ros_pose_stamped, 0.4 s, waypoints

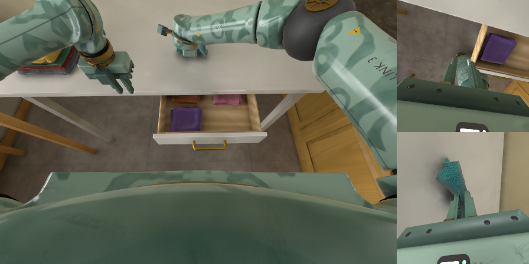R 693 30 878, 74 -1 -67, 67 3 74, 9. L 437 231 907, 0 1 -100, 2 -100 -1, 24. Base. Head 0 69. Camera 144 0 1293, 36 0 -93, 0 -100 0
right_pose: {position: {x: 0.6928, y: 0.0304, z: 0.8780}, orientation: {x: 0.638, y: 0.653, z: 0.282, w: 0.294}}
right_gripper: {position: 0.0089}
left_pose: {position: {x: 0.4373, y: 0.2312, z: 0.9070}, orientation: {x: -1.000, y: -0.011, z: -0.002, w: 0.003}}
left_gripper: {position: 0.0244}
base: {forward: 0.0000, left: 0.0000, turn_left: 0.000}
head: {pan: 0.002, tilt: 1.200}

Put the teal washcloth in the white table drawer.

right_pose: {position: {x: 0.5602, y: 0.0312, z: 0.8527}, orientation: {x: 0.638, y: 0.653, z: 0.282, w: 0.295}}
right_gripper: {position: 0.0055}
left_pose: {position: {x: 0.4372, y: 0.2310, z: 0.9068}, orientation: {x: -1.000, y: -0.011, z: -0.002, w: 0.003}}
base: {forward: 0.0002, left: -0.0001, turn_left: 0.000}
